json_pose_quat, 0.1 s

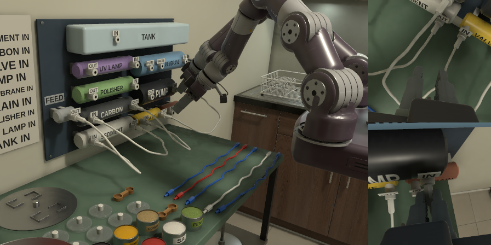R 668 -157 1067, 62 -21 -76, -1 -97 25, 11. L 552 47 1054, 61 23 -76, 37 -93 2, 21. Base. Camera -69 1041 1398, 49 -81 -32, -85 -53 6
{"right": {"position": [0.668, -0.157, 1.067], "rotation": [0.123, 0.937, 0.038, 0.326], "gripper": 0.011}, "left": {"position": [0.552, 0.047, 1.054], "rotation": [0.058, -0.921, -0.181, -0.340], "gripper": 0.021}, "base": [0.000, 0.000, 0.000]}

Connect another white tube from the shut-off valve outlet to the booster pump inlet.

{"right": {"position": [0.680, -0.158, 1.067], "rotation": [0.119, 0.935, 0.045, 0.330], "gripper": 0.000}, "left": {"position": [0.554, 0.047, 1.054], "rotation": [0.058, -0.921, -0.181, -0.339]}}
